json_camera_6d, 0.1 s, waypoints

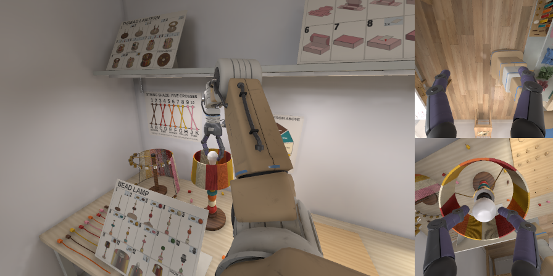R 22 74 702, 0 95 33, 68 24 -69, 54, tips 0 -36 146, 0 35 146. L -521 373 -168, 0 95 33, 36 -30 88, 126, tips 0 75 146, 0 -74 147. Base. Head -69 19. Camera 650, 0 -95 -33
{"right": {"position": [0.022, 0.074, 0.702], "rotation": [0.731, -0.222, 0.645, 0.682, 0.238, -0.692], "gripper": 0.054, "thumb": [0.000, -0.036, 0.146], "index": [0.000, 0.035, 0.146]}, "left": {"position": [-0.521, 0.373, -0.168], "rotation": [-0.932, -0.118, 0.343, 0.363, -0.303, 0.881], "gripper": 0.126, "thumb": [0.000, 0.075, 0.146], "index": [0.000, -0.074, 0.147]}, "base": [0.000, 0.000, 0.000], "head": [-1.200, 0.330]}

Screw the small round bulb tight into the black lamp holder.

{"right": {"position": [0.022, 0.073, 0.702], "rotation": [-0.002, -0.326, 0.945, 1.000, -0.002, 0.001], "gripper": 0.055, "thumb": [0.000, -0.037, 0.146], "index": [0.000, 0.035, 0.147]}, "left": {"position": [-0.521, 0.373, -0.168], "rotation": [-0.932, -0.119, 0.343, 0.363, -0.304, 0.881], "gripper": 0.126, "thumb": [0.000, 0.075, 0.146], "index": [0.000, -0.074, 0.147]}, "base": [0.000, 0.000, 0.000], "head": [-1.200, 0.333]}
